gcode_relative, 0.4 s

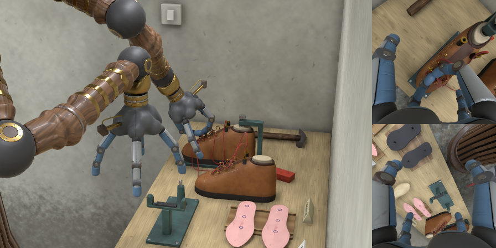R 467 -261 1074, 0 0 -100, 0 100 0, 195, tips 0 -110 179, 109 0 179, 0 109 179, -109 0 179. L 667 331 904, 51 15 -85, 84 -28 46, 0, tips 0 8 162, 116 0 178, 1 -9 163, -115 0 177. Base. Camera 549 -1652 1790, 3 92 -39, 100 -3 -1

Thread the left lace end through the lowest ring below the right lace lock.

T2 G91 G1 X3.0 Y5.6 Z-1.3 A2.9 B-1.1 C4.5 S0.0
T2 M100 (thumb) 0.0 -4.0 -2.9
T2 M100 (index) 0.2 0.0 -1.1
T2 M100 (middle) 0.9 4.6 -4.9
T2 M100 (ring) -1.0 0.0 -0.7
